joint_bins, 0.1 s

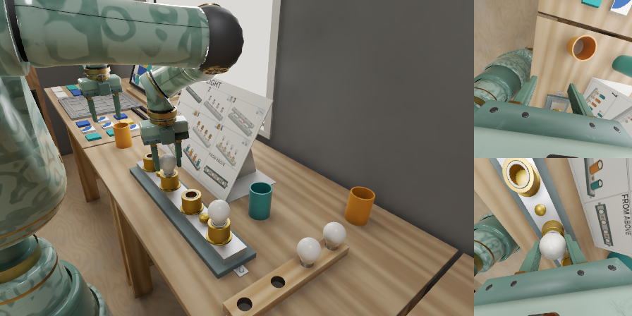R joints 91 12 -116 101 -121 76 -6, 383 -21 904, 1 0 -100, 97 -23 1, 45. L joints 102 68 -123 131 96 -81 -2, 327 294 950, 1 0 -100, 100 -1 1, 61. Torso joints 391. Base. Camera 105 -676 1298, 54 70 -48, 80 -60 2

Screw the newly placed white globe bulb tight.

123 130 134 128 121 135 170 100 128 128 128 128 128 128 128 140 128 128 128 128
